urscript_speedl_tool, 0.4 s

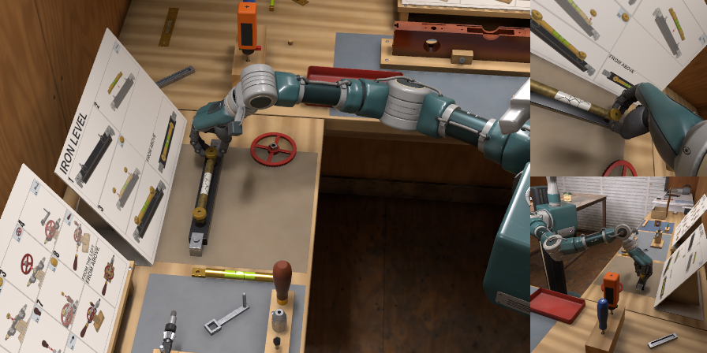R -133 1365 1331, 0 100 0, -96 0 28, 19, tips 16 30 124, 24 66 125, 6 62 125, -10 40 63, -21 39 57. Base. Camera 1426, -1 74 68, 100 1 0

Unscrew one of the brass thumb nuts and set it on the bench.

speedl(in_tool([0.001, 0.002, -0.001, -0.01, 0.00, -1.20]), a=5)
rq_move(240)
set_thumb([0.001, -0.032, 0.009])
set_index([0.003, 0.015, 0.003])
set_middle([0.000, 0.018, 0.006])
set_ring([0.000, 0.000, 0.001])
set_little([-0.001, 0.000, 0.000])
set_base([0.000, 0.000, 0.000])
